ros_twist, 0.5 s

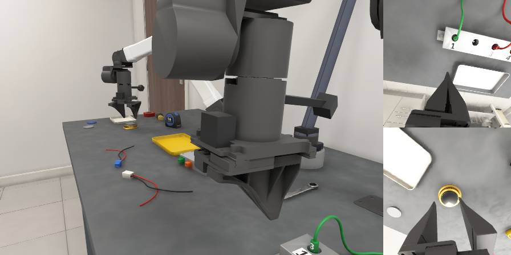R 310 -668 52, 2 -2 -100, -77 64 -3, 52. L 398 292 116, 6 0 -100, 0 100 0, 0. Camera 605 494 279, -44 -86 -24, -89 46 -1

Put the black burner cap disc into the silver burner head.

right_twist: {linear: {x: 0.004, y: 0.019, z: -0.030}, angular: {x: 0.06, y: 0.02, z: -0.01}}
right_gripper: {position: 0.052}
left_twist: {linear: {x: 0.000, y: 0.000, z: 0.000}, angular: {x: 0.00, y: 0.00, z: 0.00}}
left_gripper: {position: 0.000}
